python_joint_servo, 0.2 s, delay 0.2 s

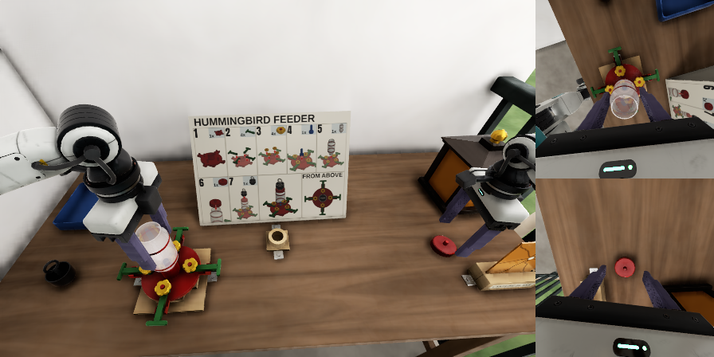R joints 30 55 -19 81 -123 99 -76, 456 -490 822, 0 0 -100, 98 -18 0, 86. L joints 76 47 -77 112 -98 96 145, 421 196 911, 0 0 -100, 99 -15 0, 68. Torso joints 368. Base. Head -4 44. Camera 152 -6 1341, 72 -5 -69, -7 -100 0
right.servo_j([0.519, 0.956, -0.326, 1.419, -2.140, 1.734, -1.326])
right.gripper.move(0.086)
left.servo_j([1.326, 0.820, -1.348, 1.958, -1.712, 1.672, 2.532])
left.gripper.move(0.068)
torso.move(0.368)
base.move(0.000, 0.000, 0.000)
head.move(-0.070, 0.768)

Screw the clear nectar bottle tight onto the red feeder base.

left.servo_j([1.325, 0.820, -1.347, 1.958, -1.712, 1.673, 2.548])
left.gripper.move(0.054)
head.move(-0.068, 0.768)
